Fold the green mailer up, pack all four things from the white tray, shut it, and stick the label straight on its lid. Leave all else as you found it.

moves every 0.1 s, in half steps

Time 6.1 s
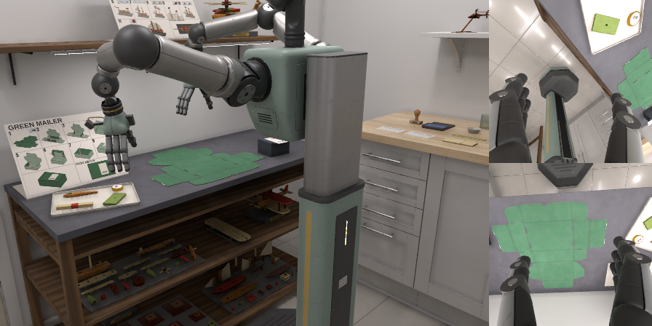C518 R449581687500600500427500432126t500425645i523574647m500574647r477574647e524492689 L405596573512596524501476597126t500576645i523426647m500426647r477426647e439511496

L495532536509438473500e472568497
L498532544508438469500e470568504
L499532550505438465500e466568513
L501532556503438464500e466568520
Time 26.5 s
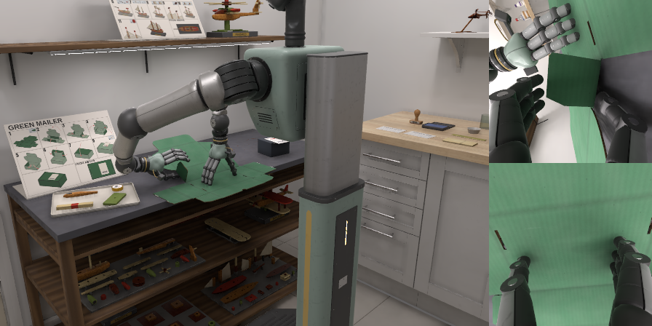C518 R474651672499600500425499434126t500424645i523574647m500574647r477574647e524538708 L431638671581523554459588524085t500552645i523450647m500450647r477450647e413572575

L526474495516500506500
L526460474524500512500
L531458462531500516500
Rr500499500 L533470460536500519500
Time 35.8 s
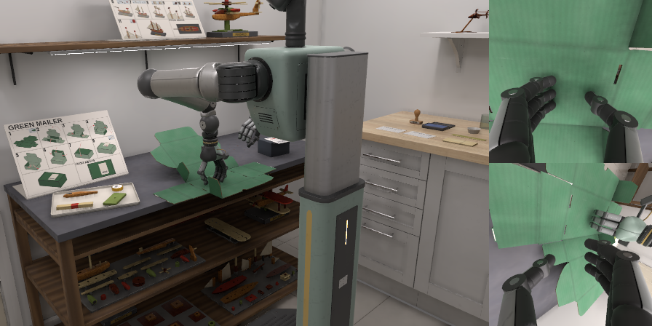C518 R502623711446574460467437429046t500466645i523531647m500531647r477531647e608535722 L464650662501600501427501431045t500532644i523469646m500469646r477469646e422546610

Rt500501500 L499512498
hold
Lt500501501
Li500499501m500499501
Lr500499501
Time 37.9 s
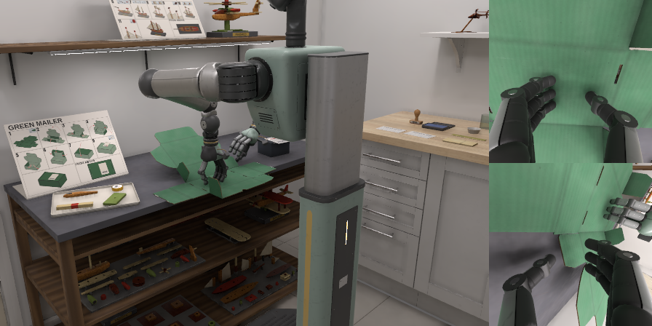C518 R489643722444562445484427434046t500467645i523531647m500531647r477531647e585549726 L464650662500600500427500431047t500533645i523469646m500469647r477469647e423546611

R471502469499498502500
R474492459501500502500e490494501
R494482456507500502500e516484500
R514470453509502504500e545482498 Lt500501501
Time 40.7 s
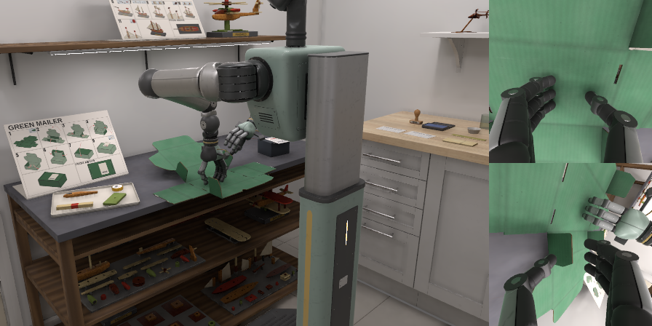C518 R484632710440558445491427433044t500468645i523530647m500530647r477530647e591545726 L464650662500600500427500431047t500533645i523468647m500469647r477469647e423546611

R483536538480476512500t500491500i500509500m500509500r500509500 Li500501500
R483538536479476514500t500488500i500511500m500511500r500511500
R485532527479480516500t500487500i500512500m500512500r500512500
R485524514479486516500t500487500i500512500m500512500r500512500
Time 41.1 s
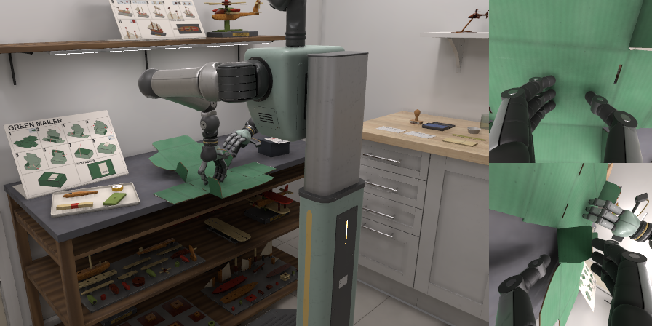C518 R481639717446541427510417446068t500457645i523543647m500543647r477543647e574556725 L464650662500600500427500431046t500533645i523468647m500469647r477469647e423546611

R482512495483492513500t500489500i500510500m500510500r500510500
R472502474487496512500
R460498461489498511500
R460494459491500511500
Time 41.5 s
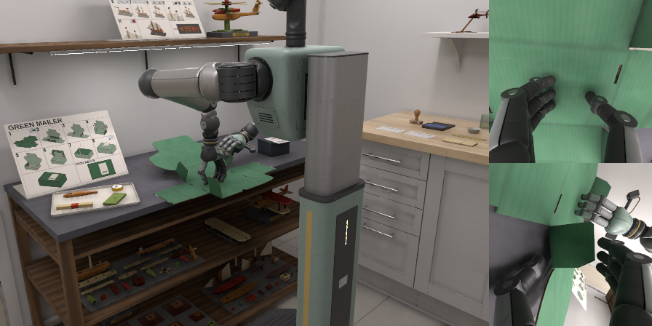C518 R474640711445528421520413455084t500448645i523550647m500550647r477550647e567566722 L464650662500600500427500431047t500533645i523468647m500469647r477469647e423546611

R477486469495502512500
R499476475500504516500 Lt500501501i500502500
R522462473507508525500 L499512496
R535458468513508534500
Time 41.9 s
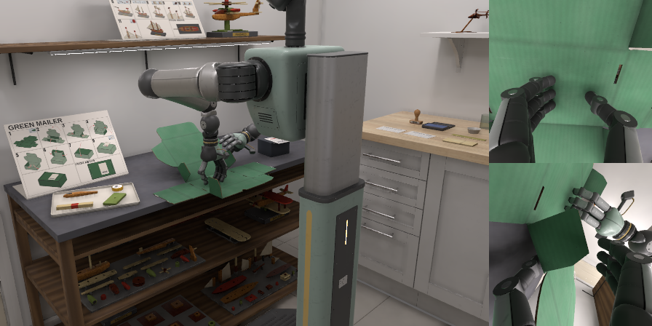C518 R476634705438521424531418452086t500446645i523550647m500550647r477550647e575567722 L464650662500600500427500431046t500533645i523468647m500469647r477469647e423546611

R538468465520504536500
R531484469519502530500e546488502
R514494484508500514500t500502500e515494500 Li500502499
R497500503498498499500t500503500
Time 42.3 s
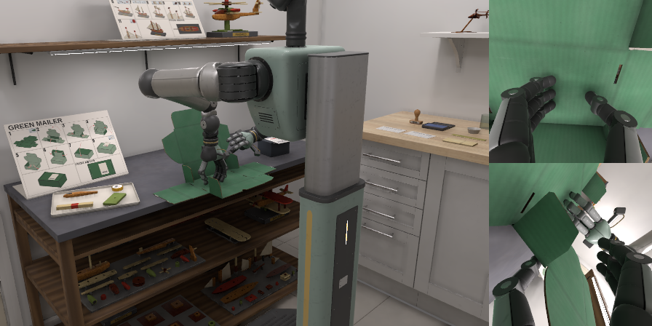C518 R480630701434517427543429444087t500446645i523550647m500550647r477550647e587564723 L464650662500600500427500431046t500532645i523470646m500469647r477469647e423546611

R479506520488500480500t500503500
R477510529483502469500t500503500 Li500499500
R489508536487504468500 Lt500501500i500499501m500501500
R509508539498508471500
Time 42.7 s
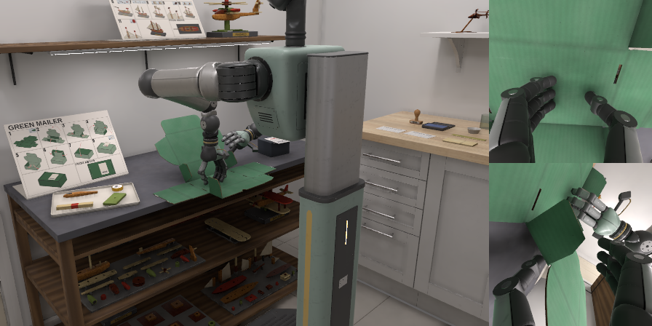C518 R478633708437524426526417451084t500448645i523550647m500550647r477550647e580564723 L464650662500600500427500431046t500532645i523469646m500468646r477469647e423546611

R527506546508510475500t500501500 Lr500501500
R533506545509510479500t500499500 Li500499500
R519504524505506488500 Lt500501501
hold
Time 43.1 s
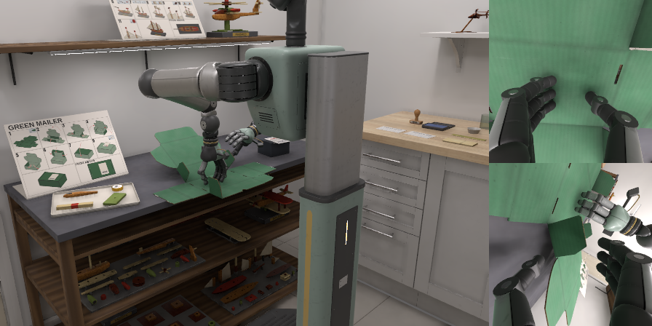C518 R483634716436535431513417446085t500448645i523550647m500550647r477550647e584559724 L464650662500600500427500431046t500533645i523470646m500469646r477469646e422546611

hold
R499498496
hold
R513498494500504494500t500503500i500497500m500498500r500498500
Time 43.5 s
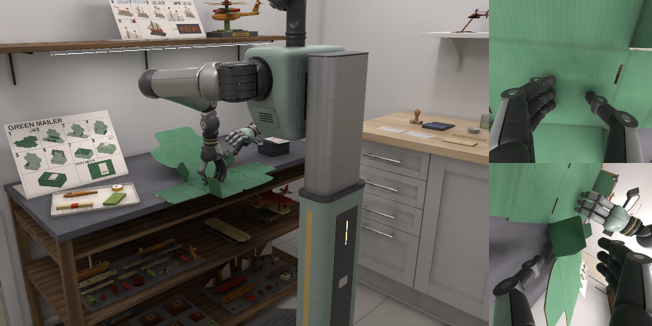C518 R483634716436535432512417446085t500448645i523550647m500550647r477550647e584558725 L464650662500600500427500431046t500533645i523469646m500469646r477469646e423546611

R548494487499516480500t500506500i500494500m500494500r500494500
R577492477496528470500t500510500i500491500m500491500r500491500
R585492471495530466500t500511500i500489500m500489500r500489500
R583494461495528466500i500488500m500488500r500488500
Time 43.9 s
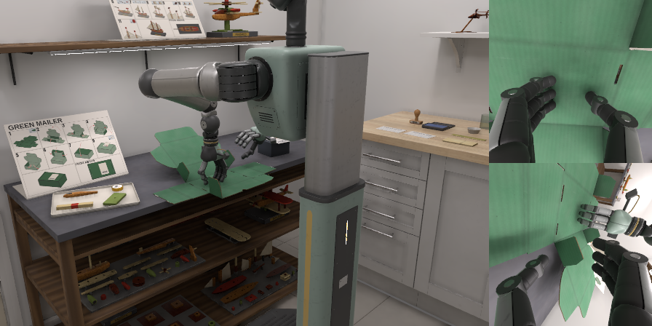C518 R499633711433548443483416449067t500457645i523541647m500541647r477541647e603552722 L464650662500600500427500431046t500533645i523469646m500469646r477469646e423546611

R575496455493526467500t500506500i500488500m500488500r500488500
R570502446493524467500t500505500i500488500m500488500r500488500
R577514431494522464500t500508500i500489500m500489500r500489500
R580528422494522464500t500510500i500495500m500495500r500495500 Lr500499500
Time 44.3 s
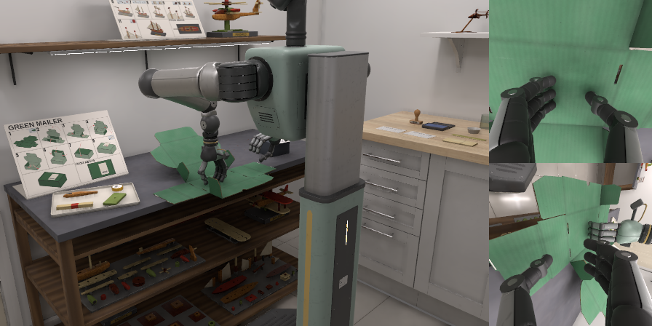C518 R516636698438563453453422458047t500463645i523528647m500528647r477528647e621547715 L464650662500600500427500431046t500533645i523469646m500469646r477469646e423546611

R576540423493520467500t500512500i500495500m500495500r500495500
R560544438493518473500t500506499i500496499m500496499r500496499
R534546464492516486500t500501500i500499500m500499500r500499500
R511548480491512498500t500501500i500499500m500499500r500499500e495510504
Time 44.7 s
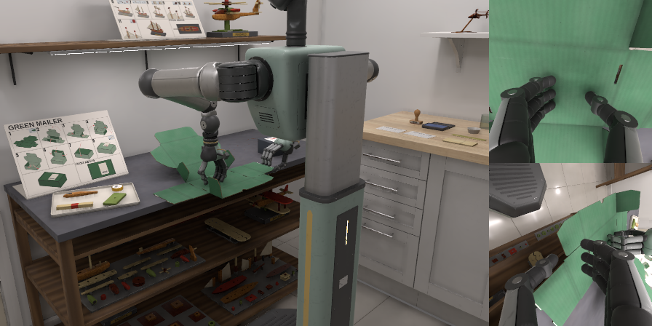C518 R527646687442570457436429471036t500471645i523524646m500525646r477525646e628547711 L464650662500600500427500431046t500533645i523469646m500469646r477469646e423546611

R496544486492510510500t500504500i500499500m500499500r500499500e486516508 Lm500501501
R486532487494508514500t500513497i500494499m500494499r500494499e486516508
R477514475t500501500i500501500m500499500r500499500e478514512 Lr500501500
R469498469t500500501i500501500m500501500r500501500 Lt500501501
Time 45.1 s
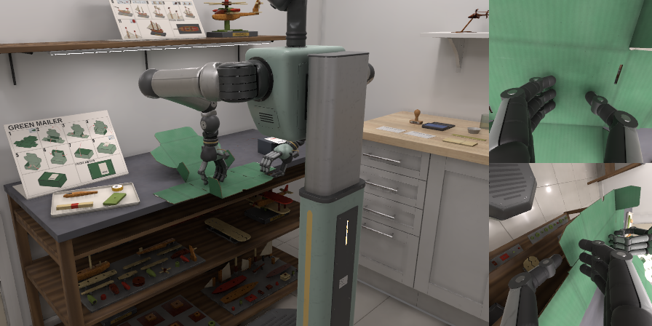C518 R524651683436564457440424476028t500477644i523522646m500522646r477522646e625551713 L464650662500600500427501431046t500533645i523469646m500469647r477469646e422546611

R467486472
R474474480499500496500
R478454489498500494500
R479442493500498494500
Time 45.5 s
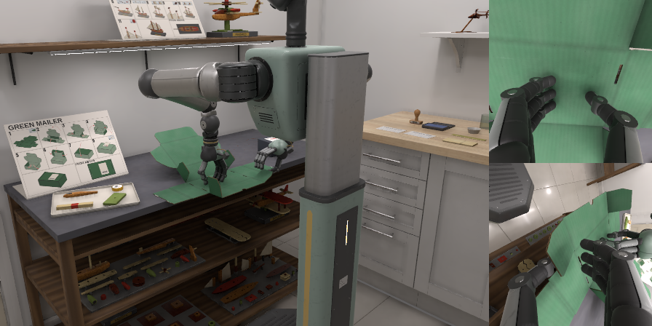C518 R518644679438565457438425477034t500473646i523524646m500524646r477524646e623550714 L464650662500600500427501431046t500533645i523469646m500469647r477469646e422546611

R477448485498496494500t500501499
R475460478497492497500
R471472471498490499500
R469482469498490499500 Lm500499500
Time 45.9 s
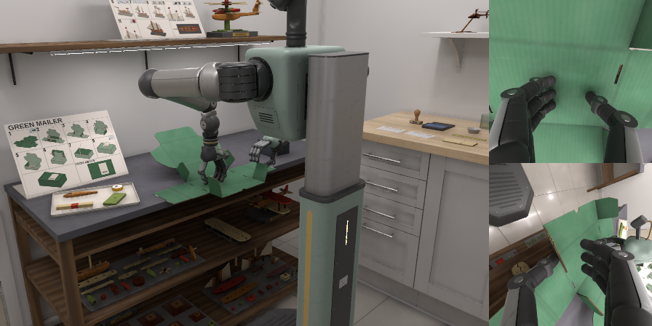C518 R513636675442566452437426474034t500473645i523524646m500524646r477524646e620549716 L464650662500600500427501431046t500533645i523469646m500469647r477469646e422546611

R467490463498490499500t500502499
R467498463498490499500
R469508463500490500500
R470518467499492498500e443512520
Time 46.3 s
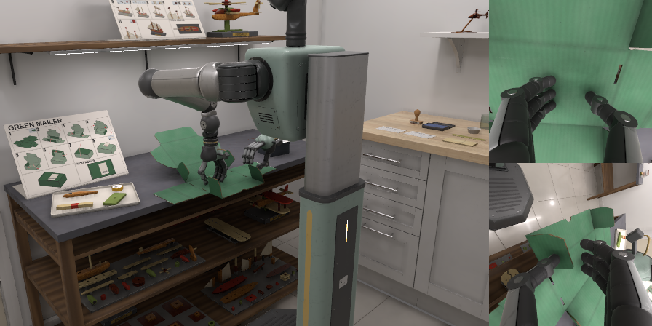C518 R506637667446566448439427470033t500474644i523524646m500524646r477524646e610551720 L464650662500600500427500431046t500533645i523469646m500469647r477469646e423546611

R474526472498492499500t500501500 Lt500501501
R478532481498492499500
R483538484498492499500
R489532489500494500500t500500501
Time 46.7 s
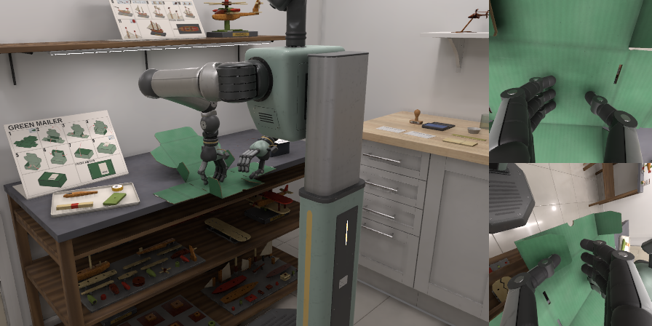C518 R502644663451566443440427468031t500475644i523524646m500524646r477524646e599555723 L464650662500600500427500431046t500532645i523469646m500469647r477469646e423546611

R495512495t500499501
R504488501500502500500
R519462507500508500500t500498501
R531452516502512501500t500498501 Lm500501500
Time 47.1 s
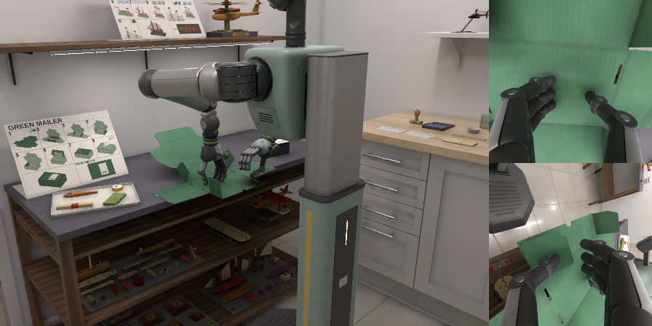C518 R504640664448566445439427469032t500475645i523524646m500524646r477524646e602554722 L464650662500600500427500431046t500532645i523469646m500469647r477469646e423546611

R541462520503512503500t500498501
R550480524503512503500t500499500
R562492529505512503500
R559496527504510501500
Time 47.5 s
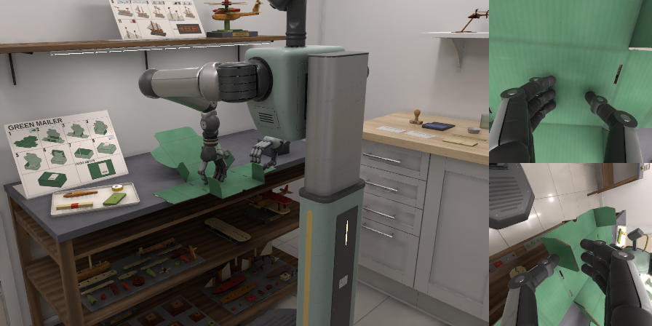C518 R516636670442566452438426473033t500474645i523524646m500524646r477524646e620549716 L464650662500600500427500431046t500533645i523469646m500469647r477469646e423546611

R532498512502506499500
R507500502500502500500
hold
hold
